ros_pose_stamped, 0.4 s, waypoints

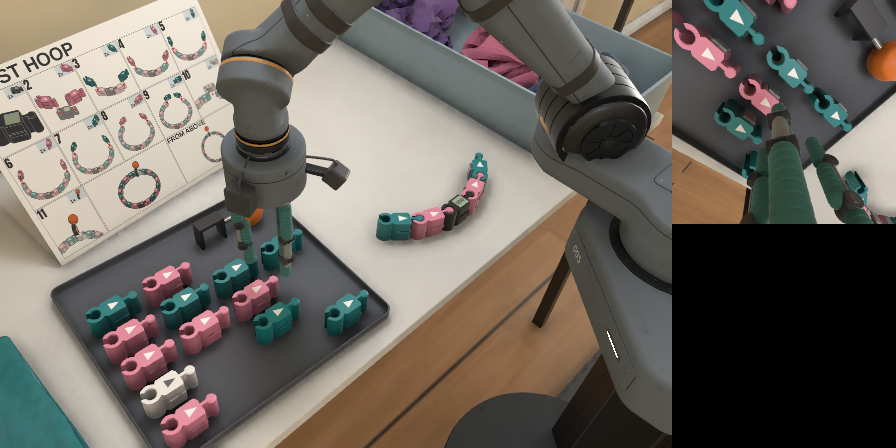R 544 -103 104, -1 -1 -100, 57 -82 0, 49. Base. Camera 493 463 766, -4 -68 -73, -100 3 3
pose: {position: {x: 0.5440, y: -0.1028, z: 0.1044}, orientation: {x: 0.954, y: 0.301, z: -0.007, w: 0.003}}
gripper: {position: 0.0485}
base: {forward: 0.0000, left: 0.0000, turn_left: 0.000}

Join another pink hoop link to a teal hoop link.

pose: {position: {x: 0.6503, y: -0.0285, z: 0.0662}, orientation: {x: 0.913, y: 0.409, z: -0.001, w: 0.002}}
base: {forward: -0.0001, left: -0.0002, turn_left: 0.001}
